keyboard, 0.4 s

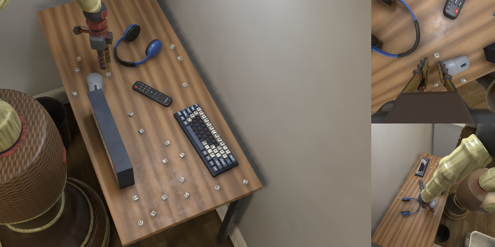R -256 1333 1085, 0 100 0, -8 0 -100, 24. Base. Camera 1401, 4 85 52, 100 -5 0

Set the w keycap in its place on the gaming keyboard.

> d11 f20 s12 q14
